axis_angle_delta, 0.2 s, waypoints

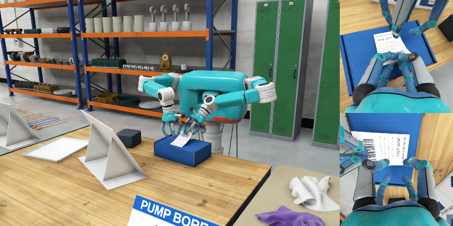R 544 -68 931, -6 14 -99, 52 -84 -15, 42, tips 0 -28 123, 28 0 123, 0 28 123, -28 0 123. L 484 -15 924, 57 -47 -67, 6 -79 61, 2, tips 0 7 122, 6 0 121, 0 -8 122, -7 0 122. Base. Camera 1910 522 1454, -88 -39 -26, -40 92 -2

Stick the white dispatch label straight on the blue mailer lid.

right position: -0.2 3.3 -3.7; rotation: -0.98 -0.18 0.00 5.2; gripper: 4.2; thumb: 0.0 -0.1 0.0; index: 0.0 0.0 0.0; middle: 0.0 0.0 0.0; ring: 0.0 0.0 0.0
left position: -0.6 0.1 -2.0; rotation: -0.30 -0.03 0.95 0.4; gripper: 0.0; thumb: 0.0 -0.7 -0.4; index: -1.6 0.0 -1.1; middle: -0.1 0.9 -0.5; ring: 1.0 0.2 -0.6
base: 0.0 0.0 -0.1
